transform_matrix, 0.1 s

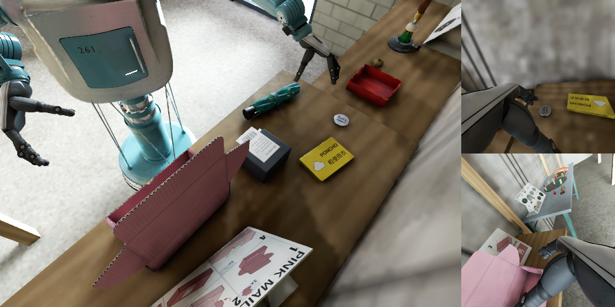R 485 -96 1075, 59 72 -36, 59 -69 -42, 96, tips 15 -12 123, 21 106 124, 4 106 125. L 347 620 916, 49 -18 -85, -49 -87 -10, 96, tips 15 12 123, 21 -106 124, 4 -106 125. Base. Camera 902 163 1516, -51 15 -85, 30 96 -1
right matrix: 0.551 0.593 0.586 0.485 -0.029 -0.689 0.724 -0.096 0.834 -0.416 -0.363 1.075; gripper: 0.096; thumb: 0.015 -0.012 0.123; index: 0.021 0.106 0.124; middle: 0.004 0.106 0.125
left matrix: 0.722 -0.490 0.488 0.347 -0.465 -0.866 -0.182 0.620 0.511 -0.096 -0.854 0.916; gripper: 0.096; thumb: 0.015 0.012 0.123; index: 0.021 -0.106 0.124; middle: 0.004 -0.106 0.125
base: 0.000 0.000 0.000

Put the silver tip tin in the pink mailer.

left matrix: 0.722 -0.490 0.488 0.364 -0.465 -0.866 -0.182 0.637 0.512 -0.095 -0.854 0.904; gripper: 0.095; thumb: 0.015 0.008 0.124; index: 0.021 -0.102 0.125; middle: 0.004 -0.101 0.125
